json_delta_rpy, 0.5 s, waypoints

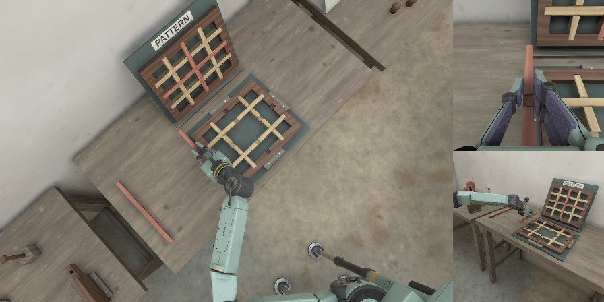R 880 8 83, 80 0 -60, 0 -100 -1, 15. Base. Camera 655 91 1162, 14 -14 -98, -70 -72 0

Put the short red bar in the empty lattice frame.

{"arm": {"position": {"x": -35.0, "y": -147.4, "z": -3.9}, "rotation": {"roll": 0.0, "pitch": 0.0, "yaw": 0.4}, "grip": 0.00}, "base": {"forward": -0.2, "left": 0.2, "turn_left": 0.0}}
